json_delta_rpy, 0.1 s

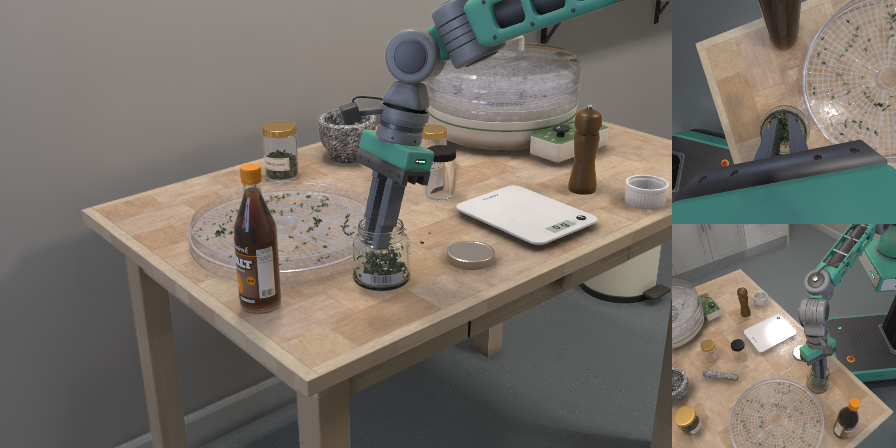R 478 510 68, -12 24 -96, 91 42 0, 15. Camera -655 699 623, 90 -11 -42, -13 -99 -3

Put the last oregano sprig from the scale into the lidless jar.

{"arm": {"grip": 0.20}}
